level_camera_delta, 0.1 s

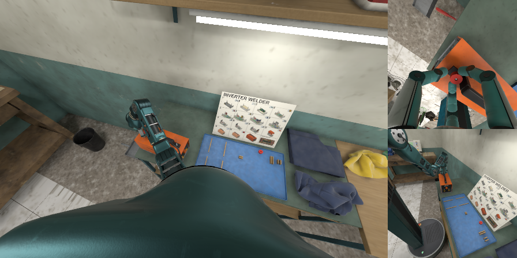R -297 657 401, 0 100 -1, 98 0 -19, 27, tips 0 -20 152, 19 11 152, -20 12 152. Base. Camera 804, 0 84 54, 100 0 0

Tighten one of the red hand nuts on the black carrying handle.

R502500504501550500473t500510495i486492493m515491492 B500500500
